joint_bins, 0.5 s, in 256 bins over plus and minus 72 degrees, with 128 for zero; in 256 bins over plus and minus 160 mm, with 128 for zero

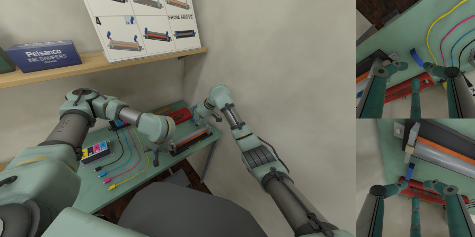R joints 61 -2 -38 73 78 -114 -45, 638 59 95, 30 36 -88, -63 77 10, 38, tips 0 -27 146, 23 13 146, -23 13 147. L joints 87 39 -99 137 115 -132 104, 401 215 71, 27 30 -91, -74 67 -1, 37, tips 0 27 147, 23 -13 147, -23 -13 147. Torso joints 337. Base. Head 16 42. Camera 107 24 558, 71 20 -67, 27 -96 0

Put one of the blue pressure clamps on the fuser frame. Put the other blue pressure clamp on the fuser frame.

128 127 126 121 124 135 112 68 128 128 128 128 128 128 128 128 128 128 128 128 128 128 128 128 68 128 128 128 128 128 128 128 128 128 128 128 128 128 128 128
